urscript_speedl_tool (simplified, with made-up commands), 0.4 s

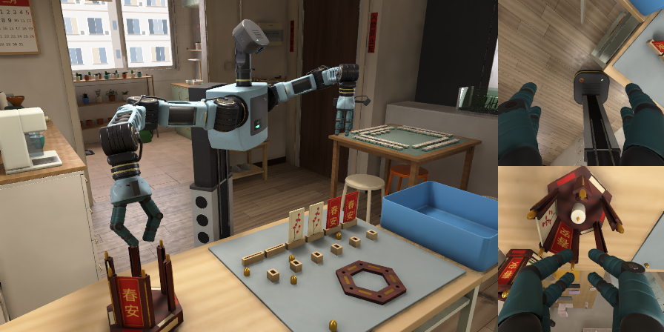R -245 398 712, 20 92 -32, 83 2 56, 19, tips 18 -18 131, 19 17 131, -19 17 131, -19 -17 131. L 378 329 1443, 0 100 0, -37 0 -93, 112, tips 19 66 131, 19 -66 131, -19 -66 131, -19 66 131. Base. Camera 620, 0 32 95, 100 1 0

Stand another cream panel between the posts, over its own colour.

right: speedl(in_tool([-0.046, 0.280, 0.039, -0.31, -0.02, -0.74]), a=5)
right: rq_move(212)
right: set_thumb([0.000, 0.000, 0.000])
right: set_index([0.000, 0.000, 0.000])
right: set_middle([0.000, 0.000, 0.000])
right: set_ring([0.000, 0.000, 0.000])
left: speedl(in_tool([0.000, 0.001, 0.000, 0.00, 0.00, 0.00]), a=5)
left: rq_move(0)
left: set_thumb([0.000, 0.000, 0.000])
left: set_index([0.000, 0.000, 0.000])
left: set_middle([0.000, 0.000, 0.000])
left: set_ring([0.000, 0.000, 0.000])
set_base([0.000, 0.000, 0.000])
